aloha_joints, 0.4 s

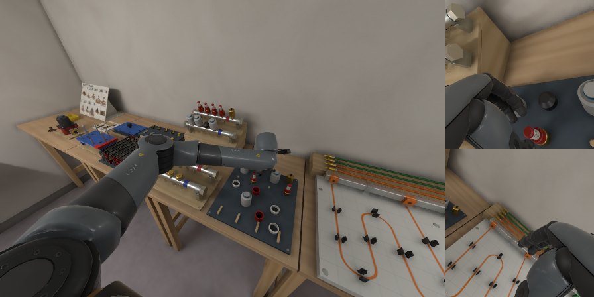R joints 75 138 -42 134 121 -68 27, 401 -365 403, -1 0 -100, 100 0 -1, 96, tips 17 -13 122, 29 106 123, 6 107 125, -18 107 121. L joints 76 40 -81 88 54 -82 99, 667 82 86, -9 -5 -99, -86 -50 10, 33, tips 17 -22 123, 26 -71 125, 6 -72 125, -13 -40 67. Torso joints 666. Base. Head 22 36. Camera 131 33 578, 75 30 -58, 37 -93 0
[1.329, 0.704, -1.405, 1.543, 0.935, -1.429, 1.726, 0.35, 0.017, -0.022, 0.123, 0.026, -0.071, 0.125, 0.006, -0.072, 0.125, -0.013, -0.040, 0.067, 1.301, 2.412, -0.738, 2.335, 2.112, -1.188, 0.469, 1.00, 0.017, -0.013, 0.122, 0.029, 0.106, 0.123, 0.006, 0.107, 0.125, -0.018, 0.107, 0.121, 0.666, 0.000, 0.000, 0.000, 0.384, 0.621]

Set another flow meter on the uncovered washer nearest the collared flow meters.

[1.273, 0.670, -1.433, 1.503, 0.878, -1.379, 1.753, 0.35, 0.017, -0.021, 0.123, 0.026, -0.072, 0.125, 0.006, -0.072, 0.125, -0.013, -0.040, 0.067, 1.302, 2.412, -0.737, 2.335, 2.113, -1.189, 0.469, 1.00, 0.017, -0.013, 0.122, 0.029, 0.106, 0.124, 0.006, 0.107, 0.125, -0.018, 0.107, 0.121, 0.666, 0.000, 0.000, 0.000, 0.384, 0.621]
